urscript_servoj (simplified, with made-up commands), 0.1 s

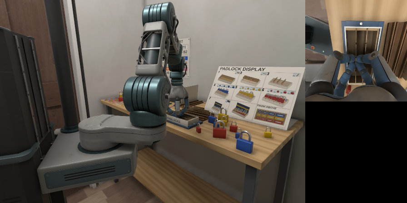R joints 29 -82 22 108 0 49 74, 433 227 857, 1 2 -100, 94 -35 1, 8, tips 0 -15 155, 13 0 154, 0 12 154, -14 0 154. Torso joints 531. Base. Camera 90 -569 1146, 25 94 -24, 96 -27 -4
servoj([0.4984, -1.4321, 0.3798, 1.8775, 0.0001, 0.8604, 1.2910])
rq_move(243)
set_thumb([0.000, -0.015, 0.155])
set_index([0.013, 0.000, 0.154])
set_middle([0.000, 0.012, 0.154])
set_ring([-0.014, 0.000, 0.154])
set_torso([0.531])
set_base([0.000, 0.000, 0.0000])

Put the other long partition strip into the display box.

servoj([0.4857, -1.4199, 0.3216, 1.8531, 0.0016, 0.9409, 1.2905])
rq_move(255)
set_thumb([0.000, -0.001, 0.147])
set_index([-0.008, 0.000, 0.141])
set_middle([0.000, -0.009, 0.141])
set_ring([0.007, 0.000, 0.141])
set_base([0.000, 0.000, -0.0001])
